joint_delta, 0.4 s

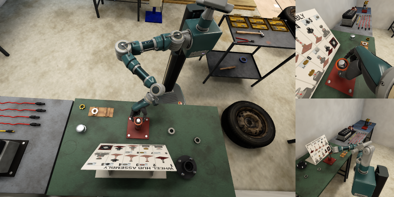R joints 80 88 -85 118 -142 91 -33, 475 -495 151, 57 -12 -81, -23 -97 -1, 29, tips 16 16 124, 15 75 125, 6 45 63, -10 43 56, -22 42 51. Torso joints 674. Base. Camera 739 -552 964, -43 16 -89, 22 97 7

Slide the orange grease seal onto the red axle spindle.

R450488469486459457556485t501516498i501486497m500500500r500500500l501499500
